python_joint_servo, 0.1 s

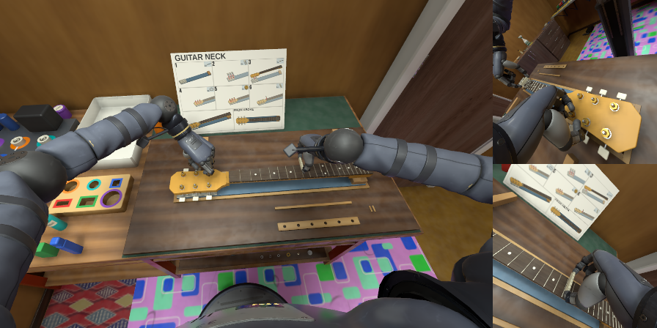R joints 49 63 -70 126 31 -72 71, 477 -244 970, 1 0 -100, 100 -8 0, 24, tips 16 20 124, 16 72 125, 6 45 63, -10 43 56, -22 42 51. L joints 71 20 -87 60 115 -82 -99, 525 71 922, -2 -1 -100, 68 73 -2, 10, tips 19 -29 106, 18 -65 108, 7 -43 71, -10 -40 63, -22 -40 57. Torso joints 790. Base. Head -9 54. Camera 122 -12 1493, 58 -9 -81, -16 -99 0
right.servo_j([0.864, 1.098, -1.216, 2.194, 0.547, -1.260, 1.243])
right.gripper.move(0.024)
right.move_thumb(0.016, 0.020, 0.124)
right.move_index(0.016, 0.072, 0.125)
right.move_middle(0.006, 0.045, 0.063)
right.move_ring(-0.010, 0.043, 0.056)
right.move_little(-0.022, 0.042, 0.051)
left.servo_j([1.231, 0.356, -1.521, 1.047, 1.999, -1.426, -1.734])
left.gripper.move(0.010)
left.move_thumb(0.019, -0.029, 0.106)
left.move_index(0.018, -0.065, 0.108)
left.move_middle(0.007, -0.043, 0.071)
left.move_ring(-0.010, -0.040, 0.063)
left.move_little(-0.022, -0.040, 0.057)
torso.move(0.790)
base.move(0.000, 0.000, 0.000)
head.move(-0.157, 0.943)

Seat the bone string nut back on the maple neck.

right.gripper.move(0.008)
right.move_thumb(0.017, 0.034, 0.122)
right.move_index(0.017, 0.059, 0.122)
right.move_ring(-0.011, 0.043, 0.056)
right.move_little(-0.021, 0.041, 0.052)
left.servo_j([1.206, 0.344, -1.508, 1.068, 1.984, -1.343, -1.633])
left.move_thumb(0.018, -0.029, 0.106)
left.move_middle(0.007, -0.043, 0.073)
left.move_ring(-0.010, -0.040, 0.065)
left.move_little(-0.022, -0.039, 0.058)
